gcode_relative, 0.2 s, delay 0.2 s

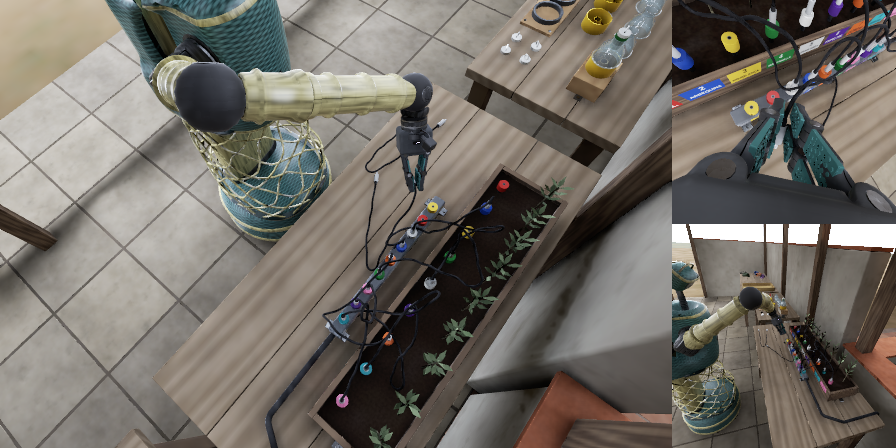R 741 -78 158, 38 -42 -83, -74 -67 0, 11. Camera 931 -605 1100, -28 30 -91, 81 59 -5

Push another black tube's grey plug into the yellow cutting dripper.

G91 G1 X12.1 Y3.8 Z2.3 A-5.8 B-7.2 C8.0 S0.0
